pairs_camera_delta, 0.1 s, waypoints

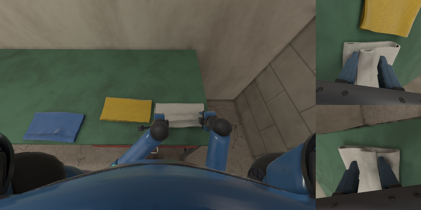R 253 71 733, 0 -9 100, 0 100 9, 40. L 6 82 727, 0 -10 100, 1 -100 -10, 40. Base. Head 0 60. Camera 1532, 0 -50 -87

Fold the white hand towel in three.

R: position x=+0 y=+5 z=-3 rotation rx=+0.1 ry=+0.0 rz=+0.0 | L: position x=+1 y=+4 z=-3 rotation rx=-0.2 ry=+0.0 rz=+0.0 grip=+1 | base forward=+0 left=-1 turn_left=+0.0 | head pan=-0.5 tilt=-0.1
